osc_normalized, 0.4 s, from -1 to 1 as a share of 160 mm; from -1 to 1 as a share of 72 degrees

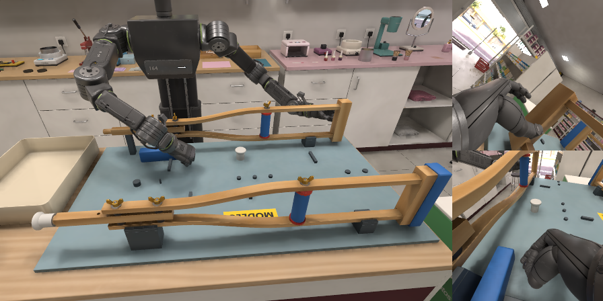R 465 69 37, -53 -12 -84, 13 97 -22, 0, tips 18 37 68, 15 40 104, 5 37 63, -9 34 55, -18 32 50. L 334 655 109, 100 1 7, 2 -99 -13, 52, tips 12 -7 105, 20 -72 106, 5 -72 105, -8 -34 55, -18 -33 50. Base. Camera 1203 166 551, -83 5 -55, 7 100 -1

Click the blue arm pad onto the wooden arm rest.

[-0.044, 0.006, -0.017, 0.000, 0.000, 0.000, 1.00, 0.000, 0.000, 0.000, 0.000, 0.000, 0.000, 0.000, 0.000, 0.000, 0.000, 0.000, 0.000, 0.000, 0.000, 0.000, 0.000, 0.000, 0.000, 0.000, 0.000, 0.000, -0.29, 0.000, 0.000, 0.000, 0.000, 0.000, 0.000, 0.000, 0.000, 0.000, 0.000, 0.000, 0.000, 0.000, 0.000, 0.000, 0.000, 0.000, 0.000]
